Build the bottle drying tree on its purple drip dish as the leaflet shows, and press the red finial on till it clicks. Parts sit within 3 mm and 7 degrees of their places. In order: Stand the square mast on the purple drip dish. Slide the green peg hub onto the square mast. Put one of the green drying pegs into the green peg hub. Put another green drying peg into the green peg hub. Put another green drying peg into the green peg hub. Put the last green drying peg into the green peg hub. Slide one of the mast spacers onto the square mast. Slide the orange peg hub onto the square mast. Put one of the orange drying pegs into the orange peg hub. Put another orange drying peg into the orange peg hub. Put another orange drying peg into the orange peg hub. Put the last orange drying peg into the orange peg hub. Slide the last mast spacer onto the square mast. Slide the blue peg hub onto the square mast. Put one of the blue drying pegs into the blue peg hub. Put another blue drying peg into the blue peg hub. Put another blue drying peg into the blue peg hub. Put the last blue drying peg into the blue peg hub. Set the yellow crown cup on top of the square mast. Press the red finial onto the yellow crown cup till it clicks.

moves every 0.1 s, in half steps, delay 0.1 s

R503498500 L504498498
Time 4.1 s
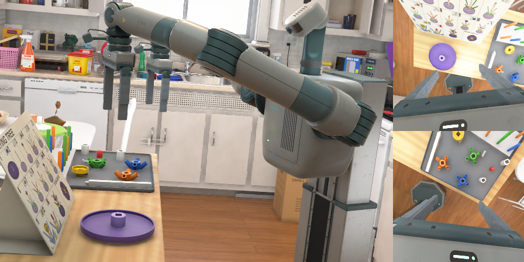C512 R474599781500600500458500591128e520547851 L452584663500600500458500591128e520530613

R503494500 L504494498
R504484498e498486499 L504484498e498490506
R504470498e498472499 L503470500e498474506
R506454500e498456499 L503454500e498460506
R506440500e498444499 L504440498e496450507
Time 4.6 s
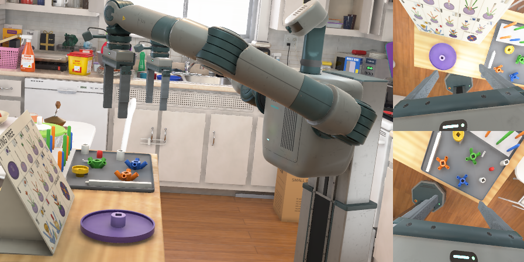C512 R474597781500600500458500591128e520545851 L452582663500600500458500591128e520529613

R503434500e500438497 L504434498e496446507
R503434500e500436497 L504434498e498444509
R503442500e498444499 L503442500e498448506
R503440500e498444499 L503442500e498446506
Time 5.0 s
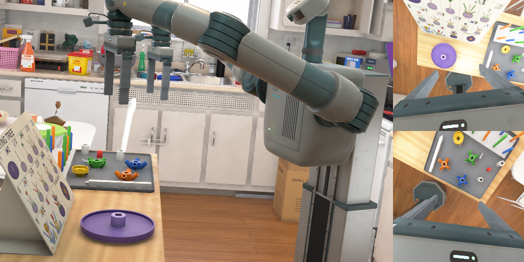C512 R474587781500600500458500591128e520535851 L452572663500600500458500591128e520520613

R503442500e497444500 L503442500e496446505
R503440500e496444499 L504442498e496446505
R504440498e496442499 L504440498e496446505
R504440498e496442499 L504440498e496446505
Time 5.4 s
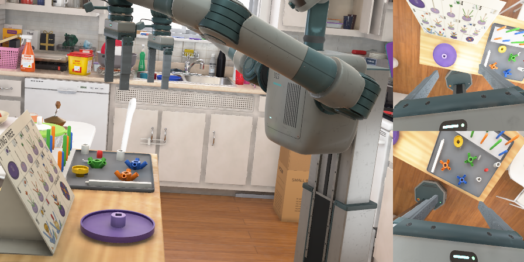C512 R474578782500600500458500591128e520526851 L452563663500600500458500591128e520510614

R504438498e498440499 L504438498e498444506
R504440498e498442499 L504442498e498446506
R503444500e498446499 L504444498e498448506
R503450500e497450500 L504450498e496452505
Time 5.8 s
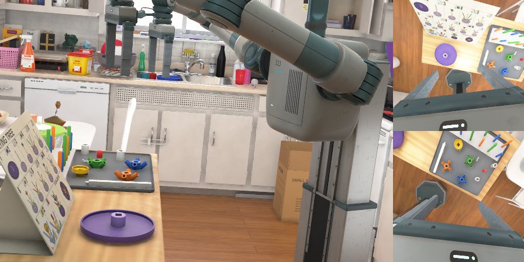C512 R474568781500600500458500591128e520516851 L452553663500600500458500591128e520501614

R503460500e494460500 L504458498e496456502
R504472498 Le496470502
R504486498
hold
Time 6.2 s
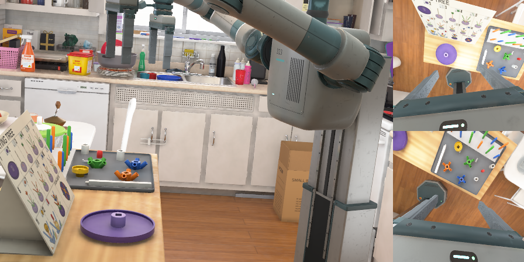C512 R474561781500600500458500591128e520509851 L452546663500600500458500591128e520493613

L503496500
hold
hold
hold
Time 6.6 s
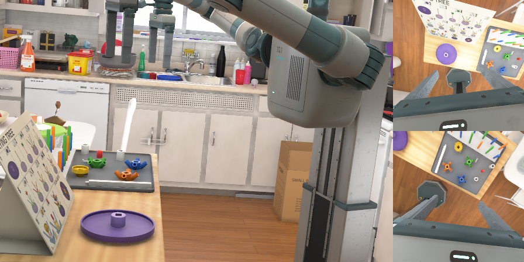C512 R474561781500600500458500591128e520508851 L452546663500600500458500591128e520492613

L527496481
L550498461
L578498435
L598498418
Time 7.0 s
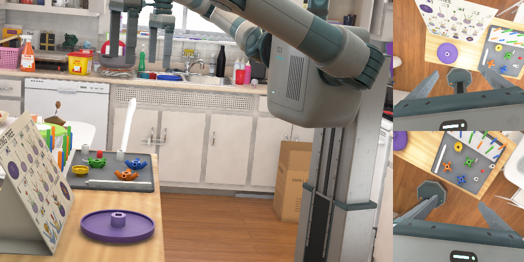C512 R474561782500600500458500591128e520508851 L457546658500600500458500591128e524492605

L612496409e571494382
L616496407e580494384
L617498406e585498388
L616498407e588504393
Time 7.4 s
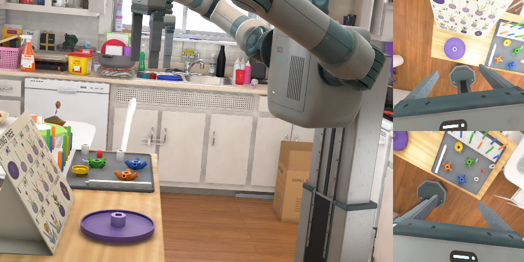C512 R474561781500600500458500591128e520509851 L473546645499600500458500591128e533491590

L616498407e594508399
L617498406e599508406
L618498404
L618498404
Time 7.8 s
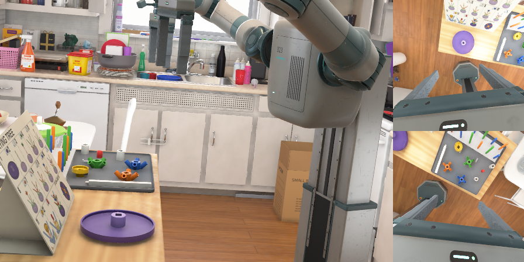C512 R474561781500600500458500591128e520509851 L491546630499600500458500591128e549491572

L618498404
L617498406
L615498404
L615500404e625530436
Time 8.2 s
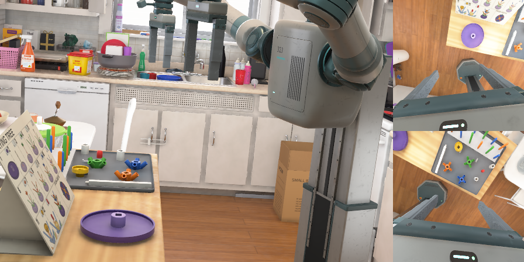C512 R474561781500600500458500591128e520509851 L512546613499600500458500591128e573496555

L615500404e629532443
L617500406e634534450
L617498406
L616498407
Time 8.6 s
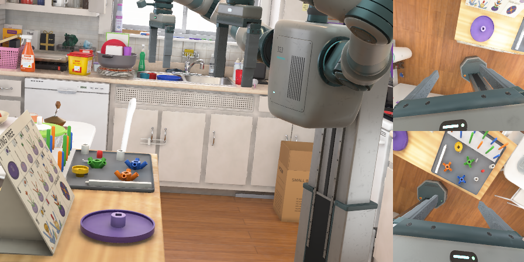C512 R474561781500600500458500591128e520509851 L528546600499600500458500591128e590499548

L609500412
L601500418
L581498435
L561498452
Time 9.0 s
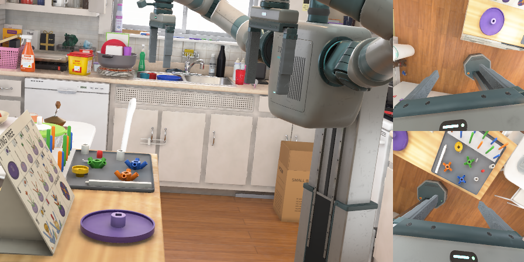C512 R474561781500600500458500591128e520509851 L546546586499600500458499591128e611507543

L536498473
hold
L507498495
hold
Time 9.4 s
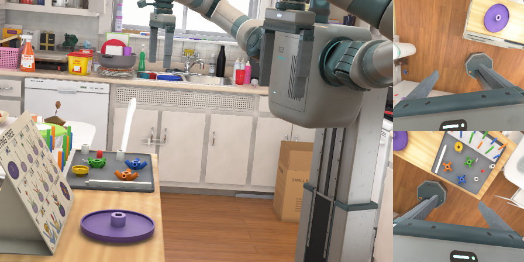C512 R474561781500600500458500591128e520509851 L552546581500600500458500591128e620511542

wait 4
L504498501
hold
hold
L504498501
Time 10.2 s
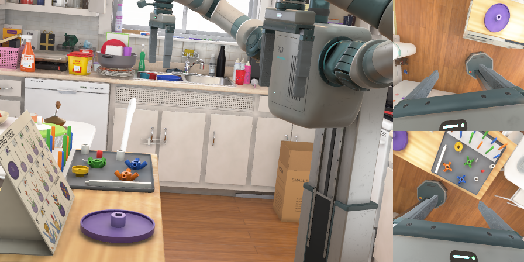C512 R474561781500600500458500591128e520509851 L552546581500600500458500591128e620511542

R502504501498502499500
R499514502494506495500
R494526500491508489500
R490538499485512484500
R487550497482514479500e480566504
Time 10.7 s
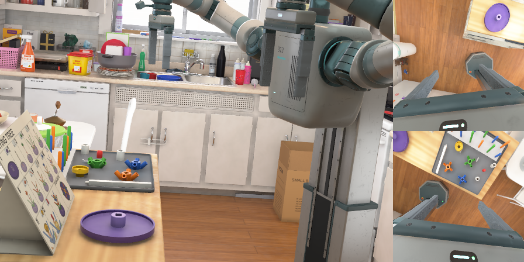C512 R473563781503600498461503592128e519511851 L552546581500600500458500591128e620511542

R485564490480518474500e470586501
R483574483478518470500e461598495
R481584473478518467500
R480590462479514466500e445610478
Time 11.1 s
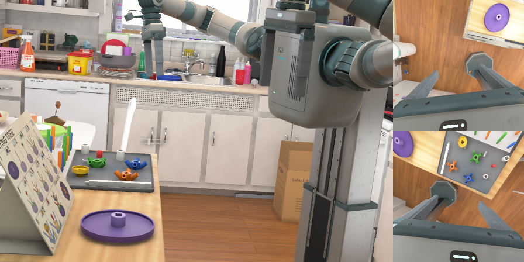C512 R470574779518597484472521594128e514527851 L552546581500600500458500591128e620511542

R481592452481512464500e437608466
R482590442483510464500e435608456
R484584436488506465500e433594449
R489578434492504469500e432582444
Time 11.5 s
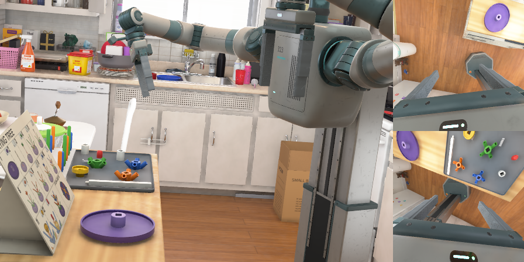C512 R467588773534590472484534592128e507540847 L552546581500600500458500591128e620511542

R490570435495502472500e435564443
R493560441497500476500e441550446
R495548448499500480500e450540451
R497536458500498484500e460528460
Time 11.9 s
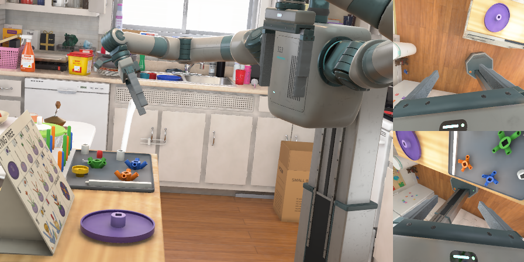C512 R465600762549581469492540591128e496552838 L552546581500600500458500591128e620512543

R499524470e471520469
R500514484501500496500
hold
R503500497
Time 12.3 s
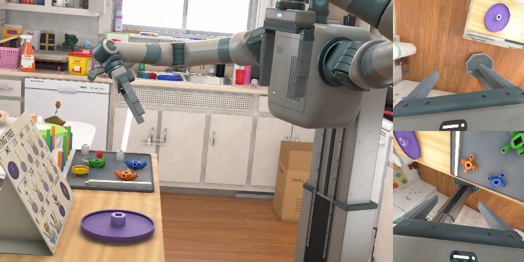C512 R464605756555578469494540591128e491556833 L552546581500600500458500591128e620512543

hold
hold
hold
R502498501
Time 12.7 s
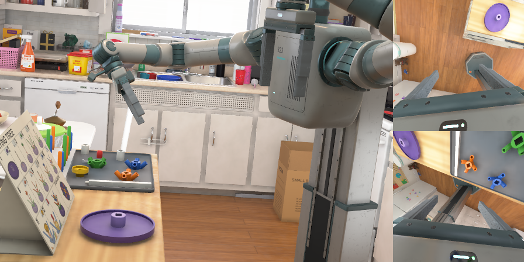C512 R464605756555578469494540591128e491556833 L552546581500600500458500591128e620512543

hold
R499506492500500500460
R492522472500500500460
R484544449505498497460
R474562427518496492460
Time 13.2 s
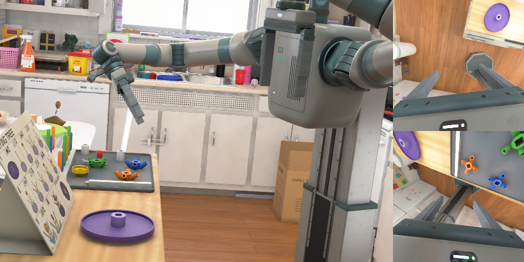C512 R463607755555578469494540591088e490557832 L552546581500600500458500591128e620512543

R467574413529492488460e415560372
R465578406537490485500e402536351
R466582409541488483500e401512337
R467586413543488484500e406494328
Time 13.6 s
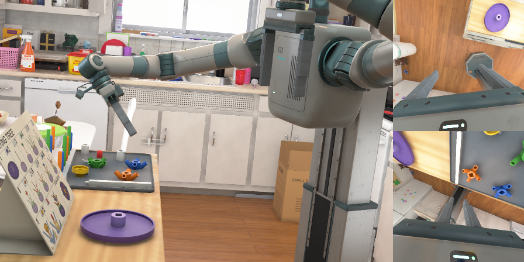C512 R458618742561577481493529595030e478566814 L552546581500600500458500591128e620511543

R472588425542490486500e421488330
R478592443536490489500e440498338
R483584464528494492500e463512369
R490572481
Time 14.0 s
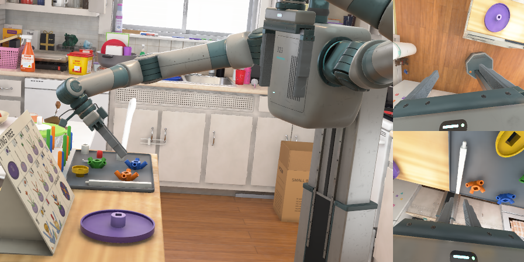C512 R453633728569572502489507599030e465565787 L552546581500600500458500591128e620511543

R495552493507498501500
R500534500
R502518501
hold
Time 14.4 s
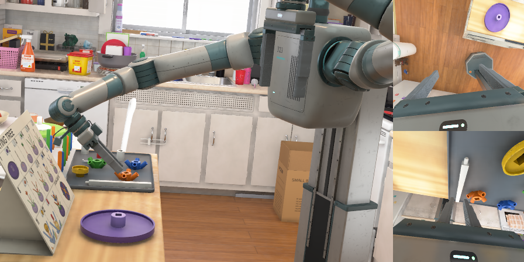C512 R452643726570570509487500599030e463569776 L552546581500600500458500591128e620511543

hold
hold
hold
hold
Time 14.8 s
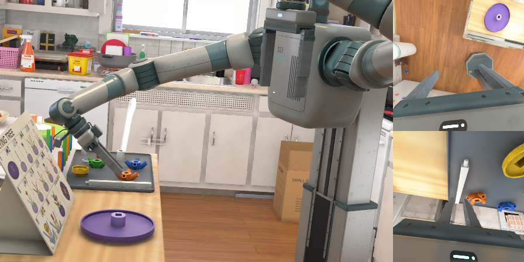C512 R452644725570571509487500599030e463569776 L552546581500600500458500591128e620511543

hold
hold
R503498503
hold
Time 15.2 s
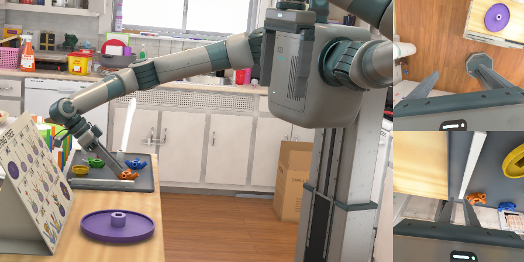C512 R452644725570571509487500599030e463569776 L552546581500600500458500591128e620511542

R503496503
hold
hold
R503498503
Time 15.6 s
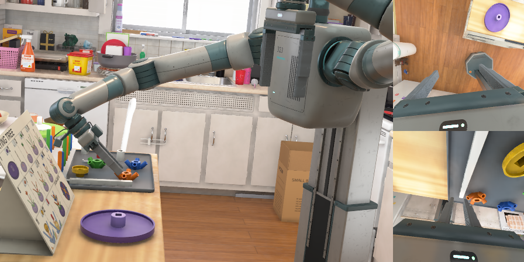C512 R452644726570571509487500599030e463569776 L552546581500600500458500591128e620511542

hold
R500498503
R489492504500500506500
R476486503499500513500
R464482505499500520500
R458484508497500521500
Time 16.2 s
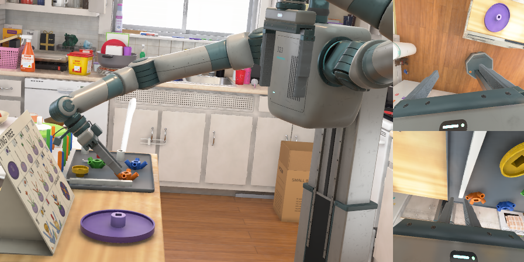C512 R450643726568572509487500599030e463568777 L552546581500600500458500591128e620511542

R461488511499500520500
R471496509497500516500
R483506507498500511500
R492512503499500507500
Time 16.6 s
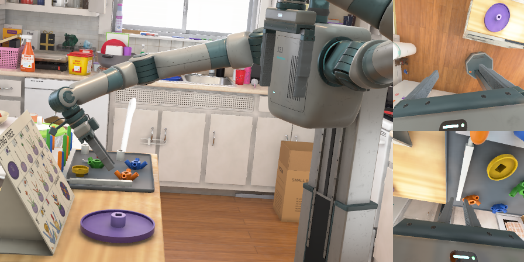C512 R444641727559580508487500599030e463564780 L552546581500600500458500591128e620511542

R497516503
R502512501500500503500
R503508503
hold
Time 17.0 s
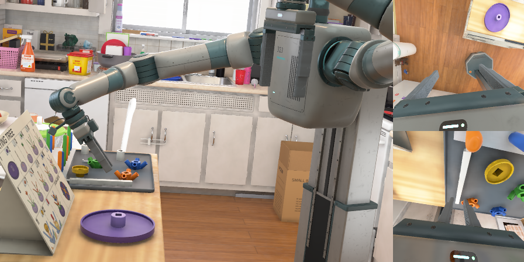C512 R443643727557582508487500599030e463565780 L552546581500600500458500591128e620511542

hold
hold
R502522501
R502544501
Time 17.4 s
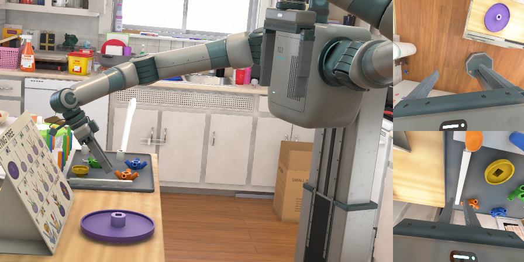C512 R443644727557582508487500599030e463565780 L552546581500600500458500591128e620511542

R502558501
R499554502
R500536503
R502518501e499504486
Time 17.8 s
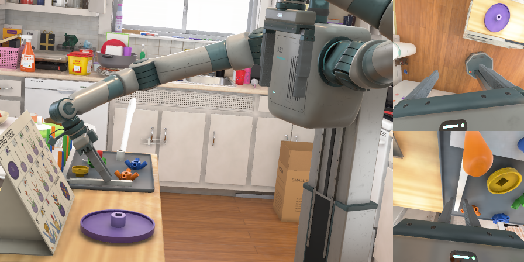C512 R443653727557582508487500599030e464570777 L552546581500600500458500591128e620511542

hold
R502500501499502502470
R502498501
hold
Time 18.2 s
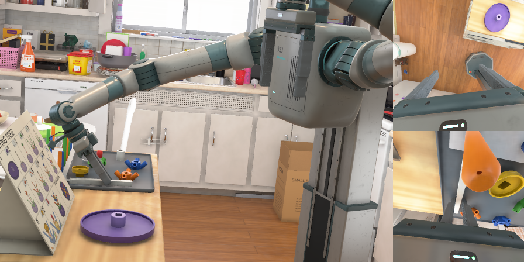C512 R443654727557582507488500599015e464570777 L552546581500600500458500591128e620511542

R502498501500500500500
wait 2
R502484501
R504468501
R514454493499500502500
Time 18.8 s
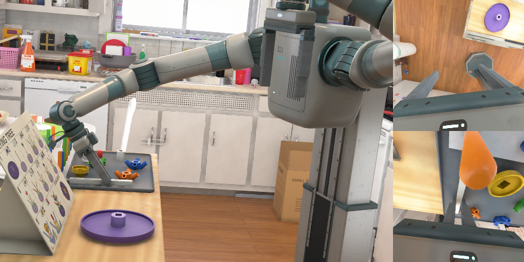C512 R443653727557582507488500599015e464569778 L552546581500600500458500591128e620511542

R527446481499500504500
R542434465498500517500
R555424452496500529500
R562418445495500539500
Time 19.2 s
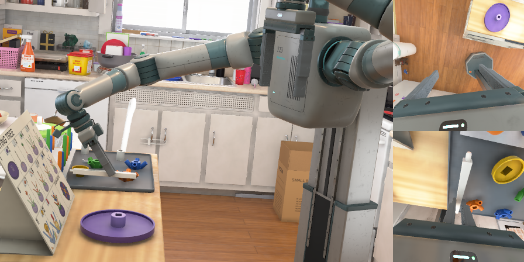C512 R447645724552585507488499599015e464566782 L552546581500600500458500591128e620511543

R564418442493500544500
R561418436493502547500e498452530
R558422431492502549500
R553426421493502550500 L502498501
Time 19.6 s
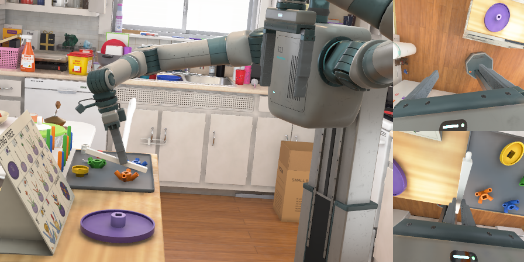C512 R456631714528596504488499599015e464558791 L552546581500600500458500591128e620511543

R548432415493500550500
R542438406493500550500
R536446398493500550500
R528454389493500550500
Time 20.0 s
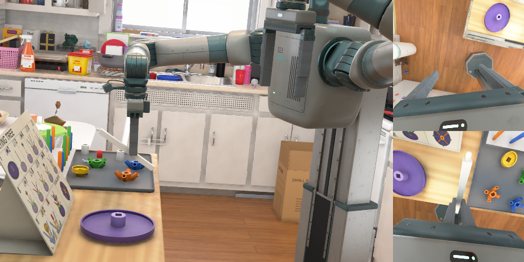C512 R464621700499600501489499599015e461553786 L552546581500600500458500591128e620512543

R521460385493500550500
R512466380492500552500e482490351
R507470379492500552500e491492343
R502474377494500553500e498476336
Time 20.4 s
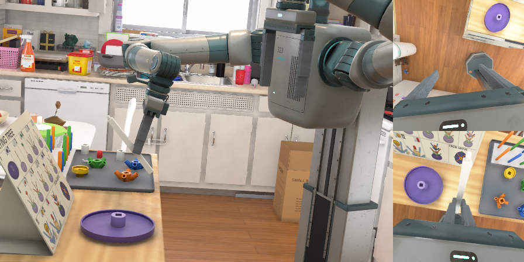C512 R467615681471596498489499599015e457551765 L552546580500600500458500591128e620512543

R496478377494500553500e507460331
R489482376494500553500e517440329
R485486378492500552500e527448338
R482494381493500550500e539460343
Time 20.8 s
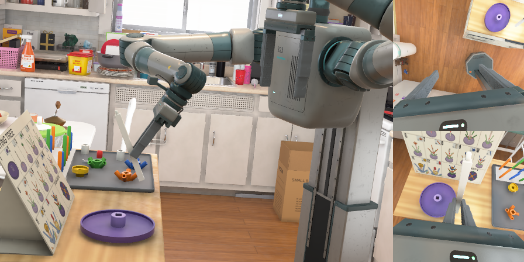C512 R466611657441581495490499599015e459543730 L552546580500600500458500591128e620511543

R481508388493500550500e548476351
R484532403493498544500e552504370
R488554423494498537500e552532392
R492564451496498526500
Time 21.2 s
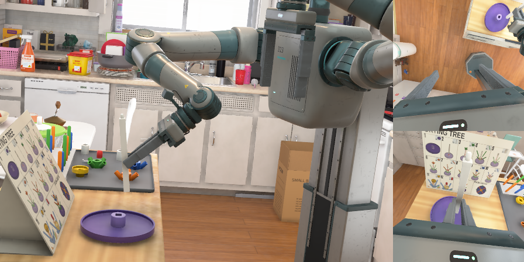C512 R463615640423563492490500599015e467542708 L552546580500600500458500591128e620511543

R495564475
R497548492499500507500
R499530502
R502516504
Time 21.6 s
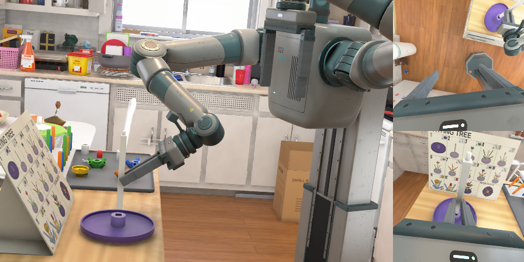C512 R462624636418557492490500599015e471549703 L552546581500600500458500591128e620511543

hold
hold
hold
hold
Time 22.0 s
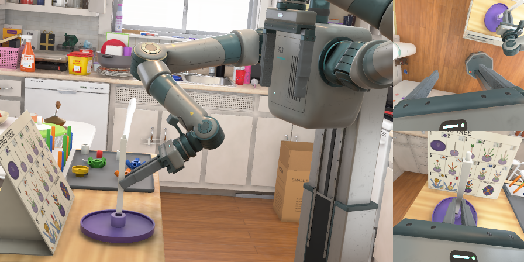C512 R462625636418557492490500599015e471550703 L552546580500600500458500591128e620511543

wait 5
R499500504
R497506503
R497514503
R500522503
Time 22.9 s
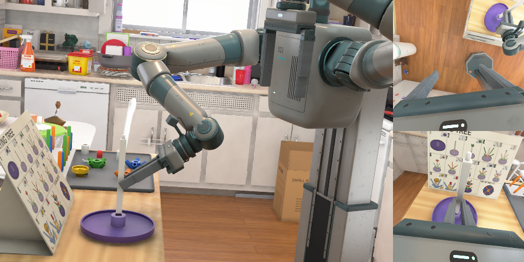C512 R462626636418557492490500599015e471550703 L552546580500600500458500591128e620511543

R503530503
R503536503e508522494
R500538503
R500534503
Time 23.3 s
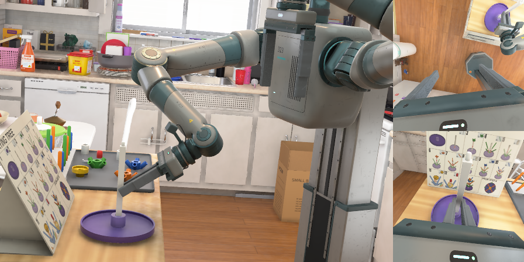C512 R462632636418557492490500599015e472554702 L552546580500600500458500591128e620511543

R500522503
hold
hold
hold
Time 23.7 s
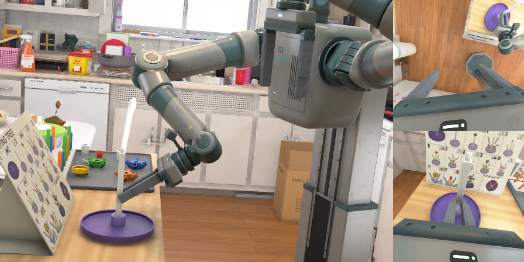C512 R462635636418557492490500599015e472556702 L552546580500600500458500591128e620511543

R500500503500500500515
hold
hold
hold
hold
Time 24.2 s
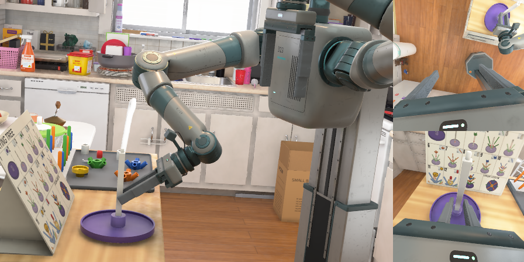C512 R461635636418557492490500599030e473556702 L552546580500600500458500591128e620511543

hold
R522484506
R539472507
R550464509e506486484
R547464520
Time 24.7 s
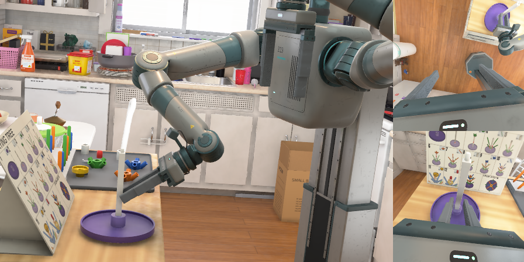C512 R464633636418557491490500599030e473556702 L552546580500600500458500591128e620511543

R533472545501498498500
R519482575504496493500
R502492608509490484500e449472588
R489500628514484475500e439458619
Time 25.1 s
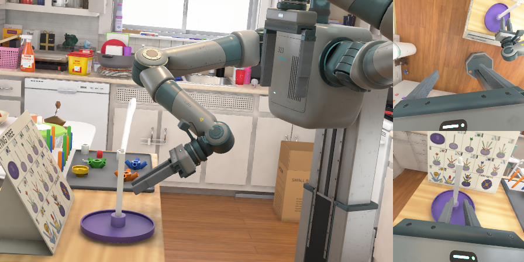C512 R470629642419558491488500599030e471553704 L552546580500600500458500591128e620511543

R478506640519480469500e433444646
R474510645522478466500e439442664
R468510642522476463500e451434675
R463510640522476463500e461430687
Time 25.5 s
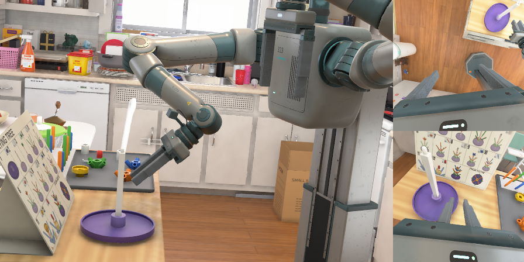C512 R466630666432573489476492597030e458543732 L552546581500600500458500591128e620511543

R455508636522476463500e476428689
R450506637522476463500e493430688
R442504633520476462500e508432679
R439502630520476462500e520454677
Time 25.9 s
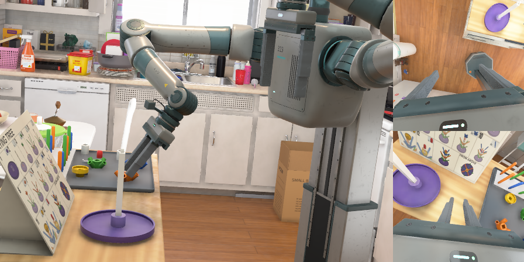C512 R460631685448585490462487592030e455535756 L552546581500600500458500591128e620511542

R436502628519476463500e529464661
R433504628520476465500e534484644
R434506631520476465500e537494625
R436510630522474463500
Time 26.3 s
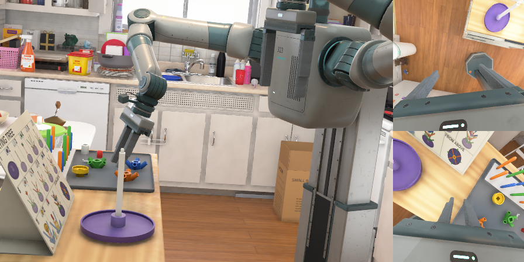C512 R449632706467594495447486584030e459527783 L552546581500600500458500591128e620511543

R441514632522474463500
R441514632522474463500e524518561
R444518634522476463500
R447522637522476463500
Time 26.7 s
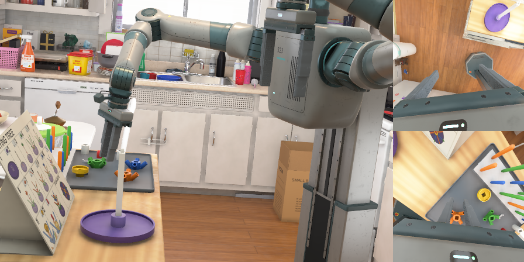C512 R438634727488599504433489574030e465528799 L552546581500600500458500591128e620512543

R448524638520476465500
R449524634520476467500
R452524625517480475500
R454524614513486482500e497520495
